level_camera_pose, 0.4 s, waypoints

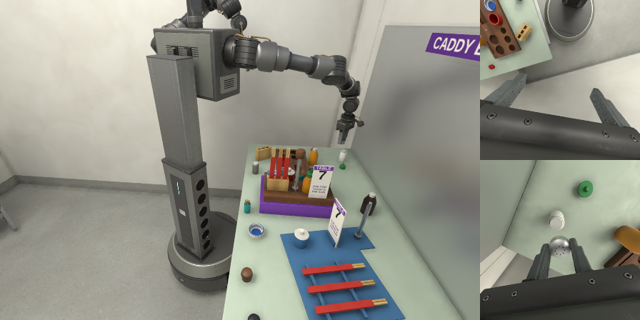R 577 570 1167, 0 100 0, -77 0 -63, 33. L -7 208 1330, 0 100 0, -81 0 58, 110. Base. Camera 1507, 0 51 86, 100 0 0
R644642542500600500423500437033 L498552582500600500419500558110 B500500500

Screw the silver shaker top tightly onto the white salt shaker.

R649649536500600500423499436027 L498552583
